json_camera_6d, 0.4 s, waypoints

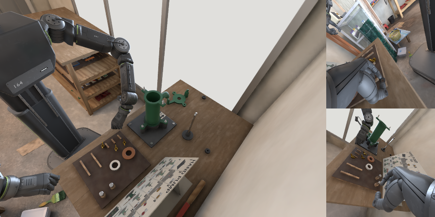R -407 276 558, -8 63 77, 91 -28 32, 10, tips 14 23 91, 14 55 92, 6 37 62, -8 34 56, -18 33 50. L -263 108 921, -8 63 77, 59 -59 55, 5, tips 14 -26 90, 15 -49 91, 5 -38 54, -8 -35 48, -18 -35 44. Base. Camera 839, 7 -63 -77
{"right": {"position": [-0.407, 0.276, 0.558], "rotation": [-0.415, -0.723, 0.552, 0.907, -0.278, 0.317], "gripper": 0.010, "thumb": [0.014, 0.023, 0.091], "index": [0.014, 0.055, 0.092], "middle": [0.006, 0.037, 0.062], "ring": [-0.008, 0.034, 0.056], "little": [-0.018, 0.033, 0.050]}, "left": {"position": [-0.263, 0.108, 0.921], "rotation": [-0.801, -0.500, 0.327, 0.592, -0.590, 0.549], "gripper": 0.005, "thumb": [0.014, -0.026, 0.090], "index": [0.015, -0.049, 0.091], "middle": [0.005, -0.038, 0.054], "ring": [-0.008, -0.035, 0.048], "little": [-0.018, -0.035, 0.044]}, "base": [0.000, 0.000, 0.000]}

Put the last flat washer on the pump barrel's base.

{"right": {"position": [-0.407, 0.276, 0.558], "rotation": [-0.415, -0.723, 0.552, 0.907, -0.278, 0.317], "gripper": 0.010, "thumb": [0.014, 0.024, 0.091], "index": [0.014, 0.055, 0.092], "middle": [0.006, 0.037, 0.062], "ring": [-0.008, 0.034, 0.056], "little": [-0.018, 0.033, 0.050]}, "left": {"position": [-0.254, 0.072, 0.936], "rotation": [-0.984, -0.174, 0.039, 0.159, -0.754, 0.637], "gripper": 0.000, "thumb": [0.015, -0.030, 0.089], "index": [0.016, -0.046, 0.090], "middle": [0.005, -0.038, 0.054], "ring": [-0.009, -0.035, 0.048], "little": [-0.018, -0.034, 0.044]}, "base": [0.000, 0.000, 0.000]}
